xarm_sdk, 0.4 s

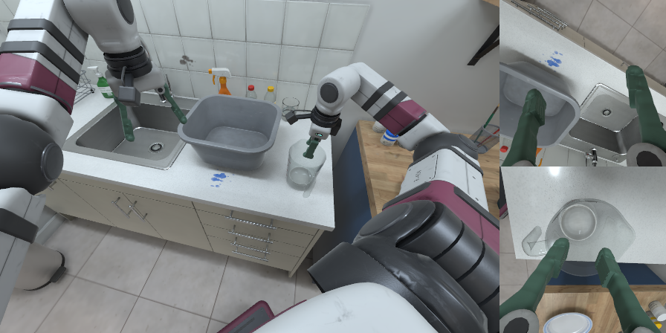R 391 -429 184, 12 -6 -99, 60 -79 12, 35. L 527 -51 332, 0 0 -100, 0 100 0, 100. Camera 116 -41 606, 55 -34 -76, -52 -85 0
right.set_servo_cartesian([390.8, -428.6, 184.1, 173.1, -3.7, 38.0])
right.set_gripper_position(299)
left.set_servo_cartesian([527.1, -51.3, 331.8, 179.9, -0.2, -180.0])
left.set_gripper_position(850)

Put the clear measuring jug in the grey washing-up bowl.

right.set_servo_cartesian([376.8, -417.3, 183.9, 171.8, -8.5, 21.7])
right.set_gripper_position(351)
left.set_servo_cartesian([527.0, -51.1, 332.0, 179.9, -0.2, -180.0])
